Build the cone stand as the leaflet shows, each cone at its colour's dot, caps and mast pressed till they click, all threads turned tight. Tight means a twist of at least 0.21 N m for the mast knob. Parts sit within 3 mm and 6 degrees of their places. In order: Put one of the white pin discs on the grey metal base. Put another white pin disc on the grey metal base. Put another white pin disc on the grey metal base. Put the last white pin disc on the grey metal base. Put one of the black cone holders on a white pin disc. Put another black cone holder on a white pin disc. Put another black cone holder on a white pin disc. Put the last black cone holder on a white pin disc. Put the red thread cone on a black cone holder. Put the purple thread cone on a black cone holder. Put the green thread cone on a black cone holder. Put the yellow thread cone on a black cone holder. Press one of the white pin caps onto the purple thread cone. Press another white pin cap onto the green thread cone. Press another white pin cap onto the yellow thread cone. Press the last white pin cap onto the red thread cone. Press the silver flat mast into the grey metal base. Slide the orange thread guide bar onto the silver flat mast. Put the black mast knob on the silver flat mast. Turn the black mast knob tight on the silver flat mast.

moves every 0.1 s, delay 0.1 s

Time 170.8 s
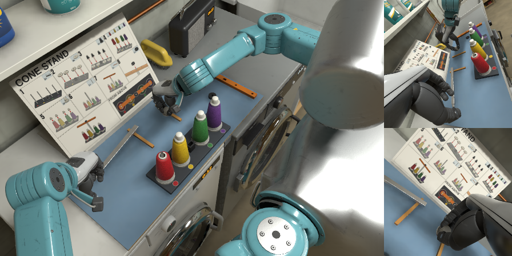C553 R479686408499600500421499562009t515534624i521557625m504560625e557638439 L444662332500600500494500400028t515475625i521432626m504431626e468625244

R500479454500490500500e482487485
R500480454500490499500
R500479454500490499500
R501480454500490500500
R501482454499490500500
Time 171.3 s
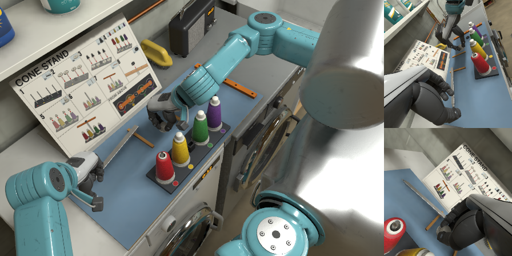C553 R479675384500600501411499546009t515534624i521557625m504560625e548632431 L444662332500600500494500400028t515475625i521432626m504431626e468625244

R500485458499491500500
R500490465500492500500e487490481
R500496474500493500500e492487488
R500501483500495500500e495489492
R500504491t500517494e497494495
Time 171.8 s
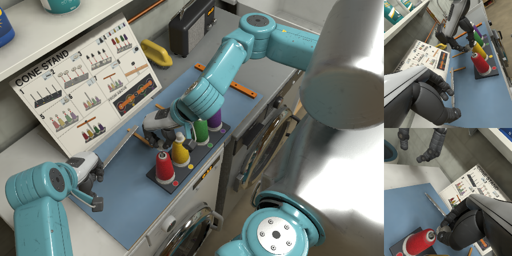C553 R479670365500600500406499533009t515534624i521557625m504560625e540627421 L444662332500600500494500400028t515475625i521432626m504431626e468625244

hold
hold
hold
hold
R501503499499500502500
R501506499499500504500
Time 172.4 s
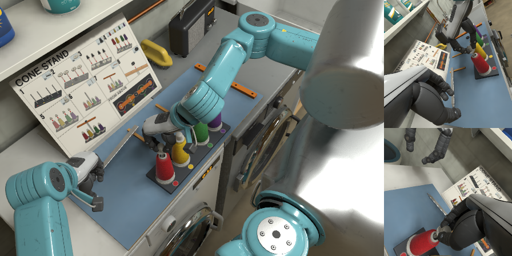C553 R479671364500600500405500532009t515534624i521557625m504560625e539626420 L444662332500600500494500400028t515475625i521432626m504431626e468625244

R501506499500500503500
R500505499
R500505499
R500505500
hold
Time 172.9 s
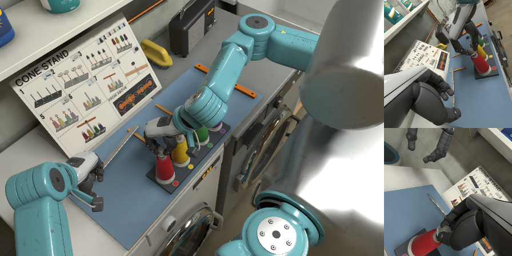C553 R479674363496600500405496532009t515534624i521557625m504560625e540628421 L444662332500600500494500400028t515475625i521432626m504431626e468625244

hold
R500500500
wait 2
R500505500
R500509500501500501500
R500511500
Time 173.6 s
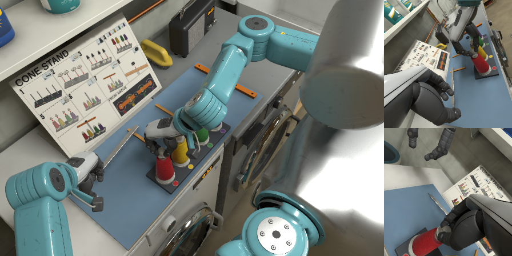C553 R479676364496600500405496532009t515534624i521557625m504560625e540628421 L444662332500600500494500400028t515475625i521432626m504431626e468625244

R500509499
R501508500
R501509500
hold
R500507500
R500502500
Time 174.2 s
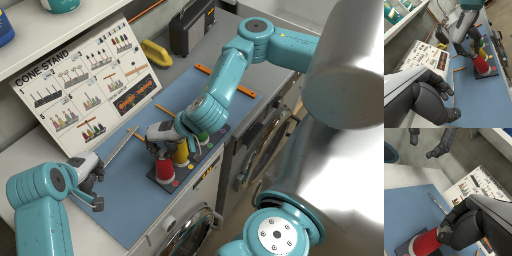C553 R479677363494600501405494532009t514534624i521557625m504559625e540630420 L445662332500600500494500400028t515475625i521432626m504431626e468625244

R500497500
R500497500
hold
hold
Lt500501500i500498500m500501499
Lt500509502i499489502m501509494
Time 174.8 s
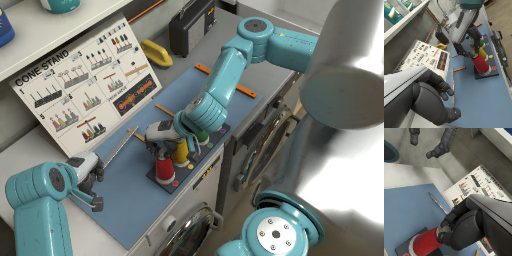C553 R479677363495600501405495532009t514534624i521557625m504560625e540630420 L444662332500600500494500400028t515475625i521432626m504432626e468625244

Lt500522501i497476501m501519478
Lt500531499i495471499m502523461
Lt500529497i495474496m502515459
Lm501505473
hold
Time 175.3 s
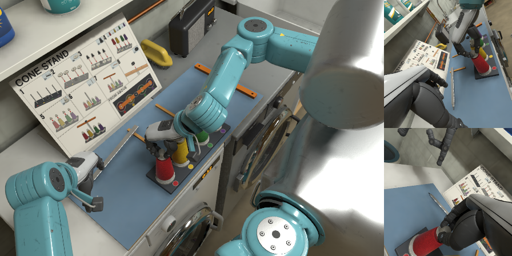C553 R479677363495600501405495532009t514534624i521557625m504560625e540630420 L444662332500600500494500400066t515508624i516398625m506457582e468625244

Lm500500496
Lm500500498
Rt501514496i500490497m501494498 Lt500494502i500507502
Rt500505499i500496499m500498499 Lt500488502i500513502
Rt500499500i500501500m500501500 Lt500485501i500516501
Ri499502500 Lt500489500i500512500
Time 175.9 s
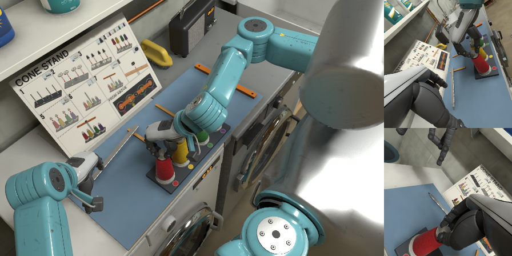C553 R479677364495600501405495532011t515533624i521557626m504560625e540630420 L444662332500600500494500400059t515504625i515405626m506456575e468625244

Rt500499500i499502500m500502500 Lt500492499i500510499
R501499500t500499500i500502500m500502500 Lt500490500i500512500
Rt500495499i500506499m500505499 Lt500488500i500512500
Rt500493500i500510499m500506500 Lt500488500i500512500
Rt501495500 Lt500490500i500510500
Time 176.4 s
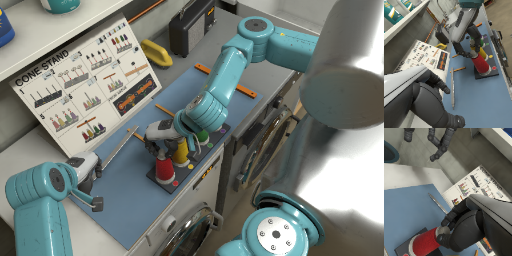C553 R479676363495600501405495532019t514529624i521562625m503564625e540629420 L444662332500600500494500400032t515487625i515423625m506456575e468625244

Ri501504500 Lt500491500i500505500
Rm501501500 Lt500495500
Lt500497499i500506499m500500499
Lt500499500i500502500m501500500
Lt500498500m501500500
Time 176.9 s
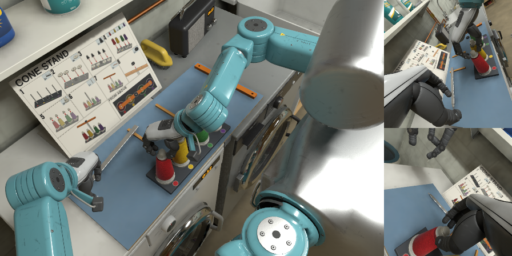C553 R479676364495600501405495532028t515525624i521568625m504568625e540629420 L444662332500600500494500400018t515477624i515432625m506457574e468625244

Lt501491498i501507498m500500499
Lt500497500i499500500m499500500
R500499500 Lt500495499i500506499m499500499
R501492501 L498502502501497499500t499503501i499496501m500500501
R502484504500499500500e502488504 L496505506502495497500
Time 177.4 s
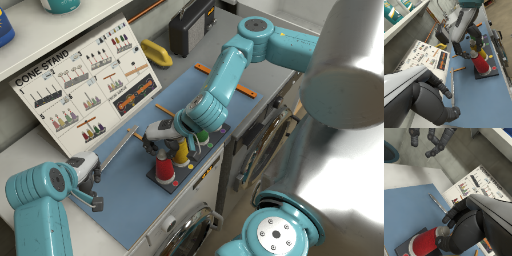C553 R479676364495600501405495532028t515525624i521568625m504568625e540629420 L444662332501600500494500400010t515472624i515436625m506457573e468625244

R507477512500498500500 L494509509503492494500
R514474521500496500500 L493513512504489492500t500501500
R521477531500495499500 L491515515505486491500
R525482539500494499500 L490516517506485490500
R527487543500493499500e540494541 L490517517506485490500
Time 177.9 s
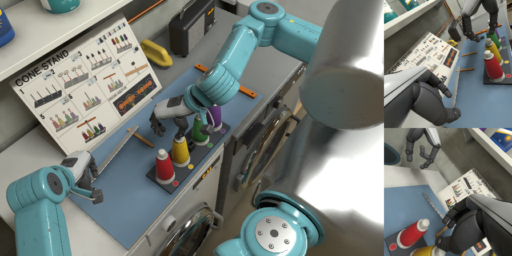C553 R486665374495600500404495526028t515525624i521568625m504568625e546623430 L441668338513599508514506401015t515474624i515433625m506457574e467627246

R529491544500492499500 L490518517506485490500
R530494544500491498500 L490518517506485490500
R529496545500491498500 L490518517506484490500
R529497545500491499500 L490518517506484490500
R529498544500490499500 L490519516506484490500e496506508
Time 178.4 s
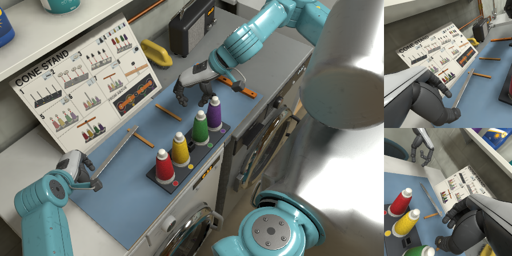C553 R501661397497600500401497511028t515525624i521568625m504568625e571623449 L436677348527593524542511410015t515474624i515433625m506457574e464631250

R529499544500490498500 L490519516506484490500e496505508
R529500545500490498500 L490519516506485490500e495506510
R529501545500490499500 L490520516506485490500
R529501545500491499500e554500502 L491520516506484490500
R529502545501491499500 L491521516506484490500
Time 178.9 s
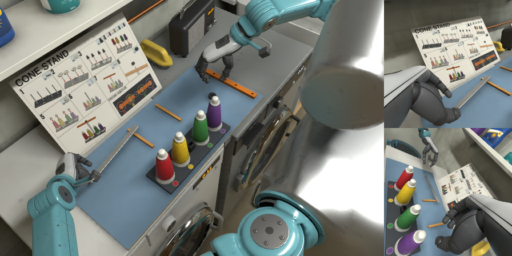C553 R517660420498600499400498493028t515525624i521568625m504568625e602626457 L432687358535584542567508426015t515474624i515433625m506457574e462634255

R529502544501491499500 L491521516506485490500
R529503544500491499500 L492522515506486491500
R528503545500492499500 L493520514505487492500
R526503541500493499500 L494519510504490494500
R523502535501493499500 L496517507503493496500
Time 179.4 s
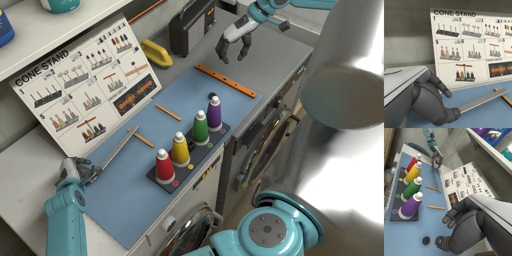C553 R532662443499600499402499478028t515525624i521568625m504568625e625627455 L428697366536573558584502446015t515474624i515433625m506457574e460639262

R518502528501495499500 L497512503
R514502521500496499500 L499505501500499499500
R508501512500498499500 L499500500
hold
R500500500
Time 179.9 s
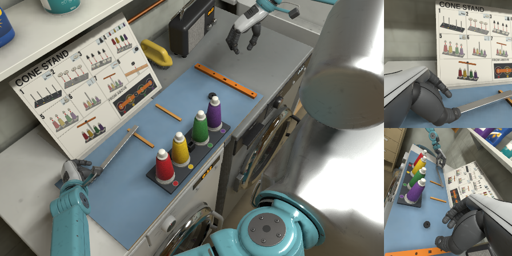C553 R540662454500600499404500471028t515525624i521568625m504568625e631627453 L427701368536571561586500450015t515474624i515433625m506457574e459642265

hold
R500500500
L500503500
L500511501
L501517502501500500500
L501518501
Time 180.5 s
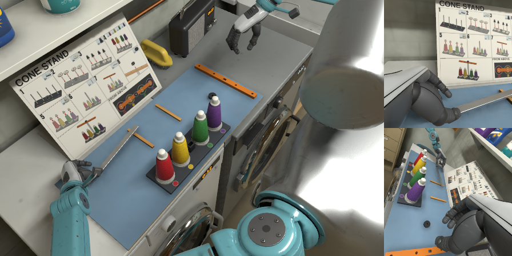C553 R540662454501600500404500471028t515525624i521568625m504568625e631627453 L427703368536571561586500450015t515474624i515433625m506457574e459643265

L500516500
L499512500
L500508500
hold
hold
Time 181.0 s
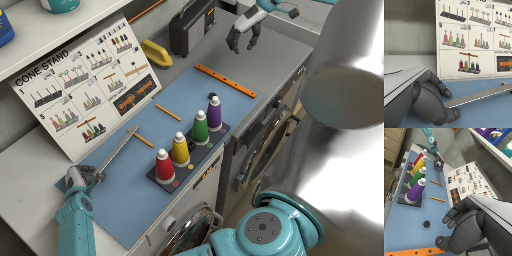C553 R540662454501600500404500471028t515525624i521568625m504568625e631627453 L427710368536570562586501450015t515474624i515433625m506457574e460648267

L500502500
hold
Rt500497501i500503501m500503500 Lt499498500i500502500
Rt500496501i500504501m500504500 Lt499496500i500504500
Rt500497500i500503500
Lt499495500i500505500
Lt499495500i500505500
Lt499495500i500505500
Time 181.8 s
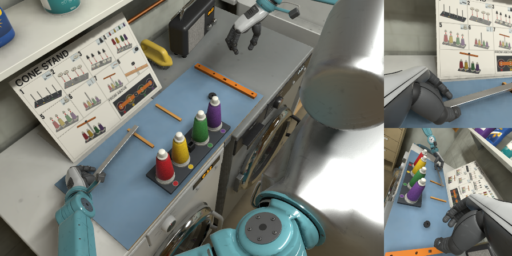C553 R540662454501600500404500471035t515522624i521572625m504572625e631627453 L427710368536570562586500450011t516473625i515436625m506457574e460648267

Lt499495500i501506500
Lt499494500i501505500
Lt499496500i500501500
Lt499493498i501505498m500500499
Lt499489496i501510496m500500497
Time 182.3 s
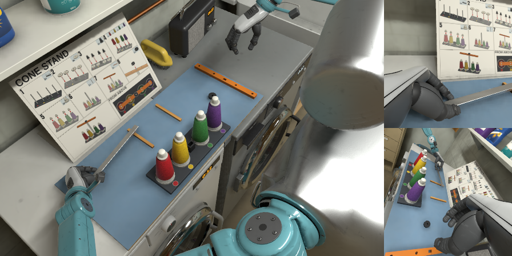C553 R540662454501600500404500471035t515522624i522572625m504572625e631627453 L427710368536570562586500450006t517469626i516441626m506457574e460648267

Lt500485495i502514495
L500501500i502512496m500500497
L500496500497500502500i502512496m500500497
L500489501495500503500m500500497e495481501
L501479502492500505500t500487496i502512496m500500497e496482499
L502474502488500506500t500491498i501508498m500500497e497485498
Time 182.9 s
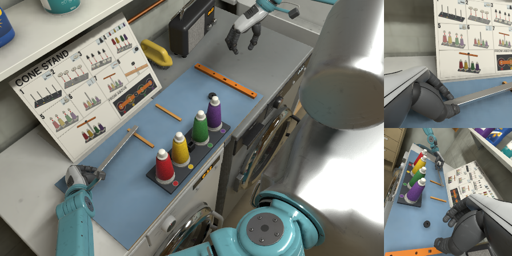C553 R540662454501600500404500471035t515522624i522572625m504572625e631627453 L427708368534573559586501449004t516468625i516442625m507456570e459644267

L501469504486499508500t500492498i501506498m500500497e496484501
L501468504484500509500t500491497i501508497m500500497
L502467505484500510500t500490497i501510497m500500497
L503467505484500510500t501488496i502511496
L504468506483500509500t501487497i502512496m500499498
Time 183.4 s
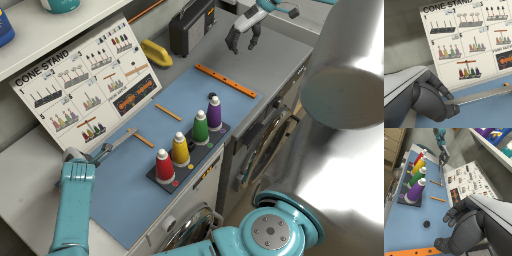C553 R540662454501600500404500471035t515522624i522572625m504572625e631627453 L427693369522590539587501450004t516468624i516442626m507456565e457636269

L504470506483500509500t501486496i502514495
L504472507483500509500i502513495
L504473507483500509500
L504474508483501509500e497478531
L504476508484501509500e499477531
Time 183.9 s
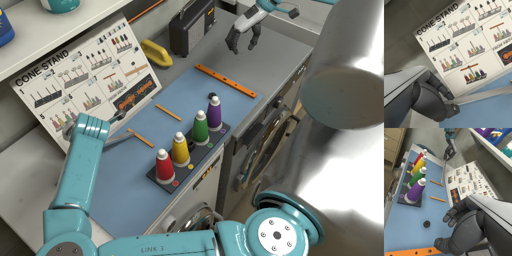C553 R540662454501600500404501471035t515522624i522572625m504572625e631627453 L429678371505599511587501450004t516468625i516442625m507455563e455626280

L505477508484500509500
L505478509483500509500
L505479509483500510500
L505480509484500510500
L505482509484500509500
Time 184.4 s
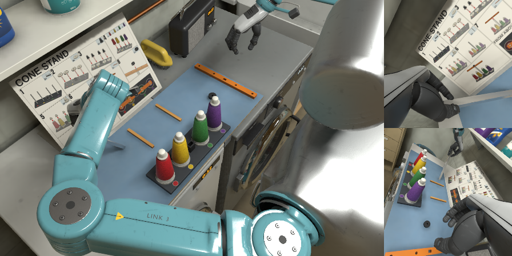C553 R540662454501600500404501471035t515522624i522572625m504572625e631627453 L431666374488597481586501449004t516468625i516442625m507455563e455616297

L506484509483500509500e512480535
L506486510483500510500e514482535
L506487510484500510500e515485534
L505489510484500509500
L505490509484500509500
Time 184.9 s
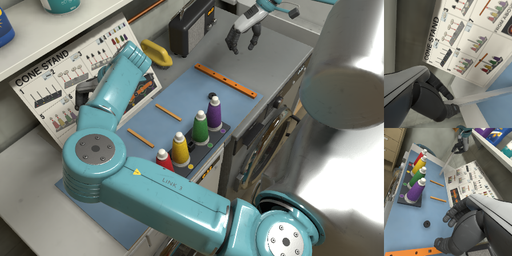C553 R540662454501600500404500471035t515522624i522572625m504572625e631627453 L433658378472584454586501449004t516468625i516442625m507455563e462607315

L507492509486502508500
L510492509488505507500
L514492508493511505500
L518493507498516502500
R498499497498501501500 L520494506500518500500
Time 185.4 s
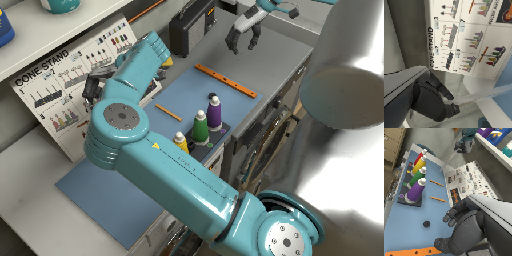C553 R540662454501600500404500471035t515522624i522572625m504572625e631627453 L437653382457568440582501442004t516468625i516442625m507455563e468605326

R496499493495503501500 L520495506500519500500
R493499489492506501500 L520495507500519500500
R491498486489507502500 L520496506500519499500e497491487
R489497483487509502500 L519497506500518499500
R488497481486510502500 L519497506500518500500e495500489
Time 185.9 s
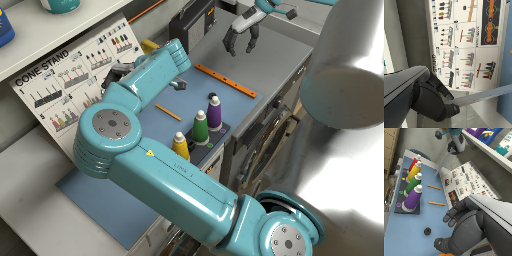C553 R537662449498599489402496478035t515522624i522572625m504572625e631627453 L447650386439567458558501418004t516468625i516442625m507455563e466600319

R488497480485510503500 L519497506500519500500
R488498479485510503500 L519497506500519499500
R488498479485510503500 L519497506500518500500
R488498480485510503500 L519497506500518500500t502486496m500500499
R487498480484510503500 L519498506500519500500
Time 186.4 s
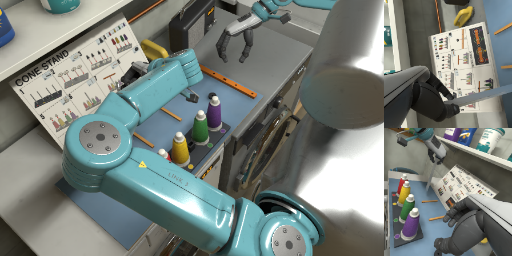C553 R530660438489593465401488498035t515522624i522572625m504572625e630629453 L456648390429567480527501404004t516468625i516442625m507455563e464600313

R487498479484510503500e501499500 L519498505500519499500
R488498478485510503500 L519498505500519499500
R488498479485511503500 L520497504500519500500e498497488
R487499478485511503500 L521498504500519500500
R487499478485510503500 L521498503500518500500
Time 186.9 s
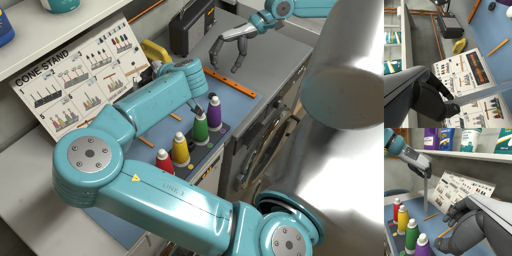C553 R523658426476579444403485521035t515522624i522572625m504572625e630629453 L466647393426567505493500400004t517468625i516442625m507455562e461600307

R487499478485510503500 L523499502500518500500
R487500478485510503500 L524499500500519500500
R487500476485510503500 L527499499500519499500
R487500476485511502500 L529499496500519499500
R486500475484510502500 L533501492500518500500
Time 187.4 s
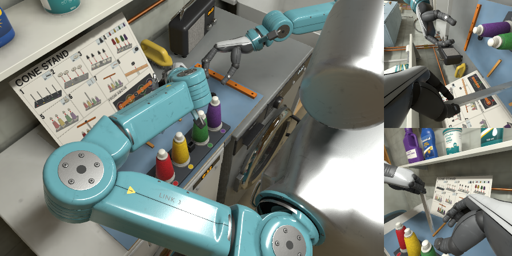C553 R515657414461560431410489541035t515522624i522572625m504572625e627631454 L479647395432567529461500408004t517468625i516442625m507455562e460600301

R486500474485510503500 L536502489500516500500e500497494
R486501475486510503500 L533502487500511500500
R486500478487509503500 L527502486500506500500
R487501482490507502500 L519503489500503499500
R489502484493505501500 L512502493
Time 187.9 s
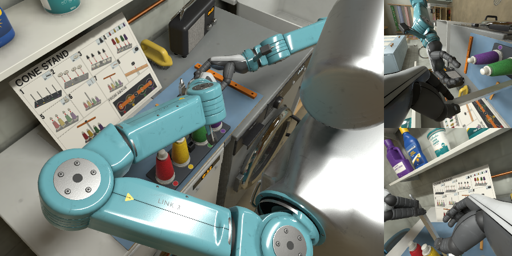C553 R508657401446540426418498558035t515522624i522572625m504572625e619644454 L496647390441567545440500420004t517468625i516442625m507455562e460600299

R493502490 L505501496
R497501496499501501500
R500500500
hold
L500500500
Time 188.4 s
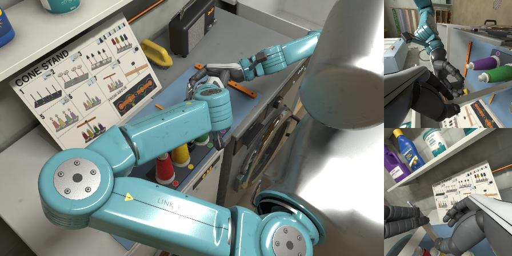C553 R504657397442534426421500562035t515522624i522572625m504572625e614651452 L499648388442567546439501421004t517468625i516442625m507455562e460600299

hold
R499500499t500502500i500498500m500497500
R496503495t500504500m500498500
R492505490t501515497i499491498m500495498
R489507487t500501500i499500500m500499500
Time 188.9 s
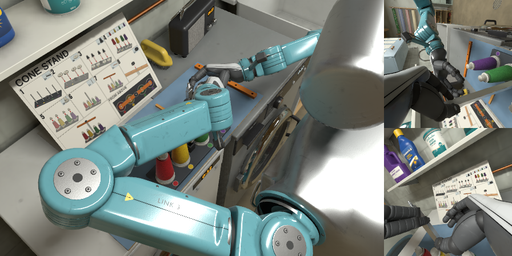C553 R504658396442534426421500561032t515523624i521570625m504570625e613652452 L499648388442568545439501421004t517468625i516442625m507455562e460600299

R489507486t501510498i499493499m500495499
R491506488t500495501i500502501m500500501
R494504491t500496501 Lt499486496
R497502495e493501500
Re497498501
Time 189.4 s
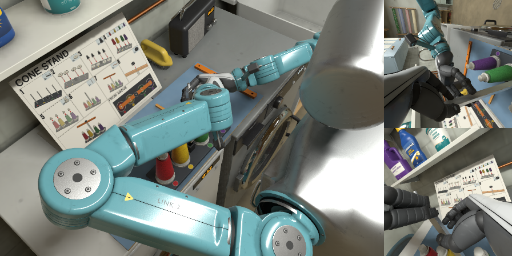C553 R499661390442534426421500562024t516528624i521567625m504568625e605659450 L499648388442568545439501421004t517468625i516442625m507455562e460600299

hold
hold
hold
Rt501512500i501491500m499490501
Rt502517499i501490500m500487498
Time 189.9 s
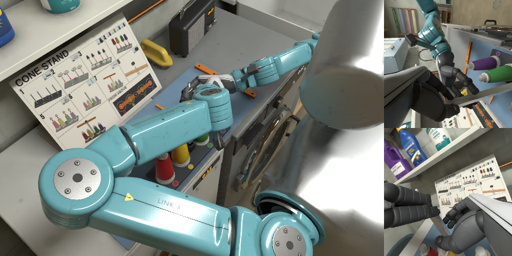C553 R499661389442534426421500562027t515526624i521568625m504568625e605658450 L499648388442568545439501421004t516468625i516442625m507455562e460600299

Ri500489499m500486497
Ri499488497m501490496
Rt501511497i499486496m501485493 Lt501485496
Rt501517495i499487496m501484492
Rt501524492i499488496m501484491
